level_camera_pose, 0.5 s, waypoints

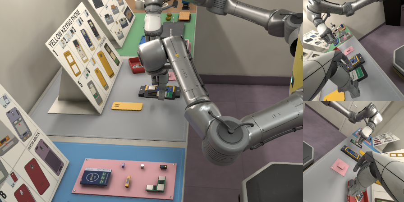R -2 654 1423, 1 100 0, -13 0 -99, 15, tips 16 29 122, 18 73 123, 7 47 80, -11 43 71. L 16 689 1141, 5 100 0, -8 0 -100, 24, tips 15 -23 123, 17 -78 124, 7 -49 67, -11 -47 60. Base. Camera 740, -2 53 85, 100 4 0
R499664606501600500487500401015t500500500i500500500m500500500r500500500 L504672535505600500492500400024t500500500i500500500m500500500r500500500 B500500500

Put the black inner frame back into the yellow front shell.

Rm500500499 L504673556509600500490501401008t502483495i502517494
